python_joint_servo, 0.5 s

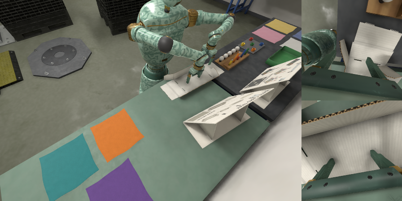R joints 118 -9 -120 81 131 -73 95, 477 81 15, 1 0 -100, -9 100 0, 110. L joints 99 68 -89 138 120 -108 20, 376 262 62, 0 0 -100, 99 10 0, 92. Torso joints 214. Base. Camera 1005 -571 818, -51 26 -82, 45 89 0
right.servo_j([2.051, -0.149, -2.090, 1.407, 2.282, -1.275, 1.666])
right.gripper.move(0.110)
left.servo_j([1.727, 1.193, -1.560, 2.404, 2.097, -1.881, 0.344])
left.gripper.move(0.092)
torso.move(0.214)
base.move(0.000, 0.000, 0.000)

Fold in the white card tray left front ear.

right.servo_j([2.034, -0.153, -2.099, 1.400, 2.269, -1.264, 1.663])
left.servo_j([1.691, 1.195, -1.567, 2.407, 2.042, -1.855, 0.335])
left.gripper.move(0.095)
